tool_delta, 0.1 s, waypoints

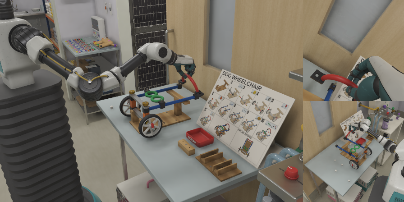R 146 467 1287, 27 94 23, 85 -34 41, 8, tips 15 34 124, 23 58 125, 6 58 126, -10 42 56, -22 42 51. Base. Camera 734, -2 42 91, 100 5 0

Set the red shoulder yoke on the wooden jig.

R523516502508498500492t502521492i498490496m499490495r500500501l501499501 B500500500
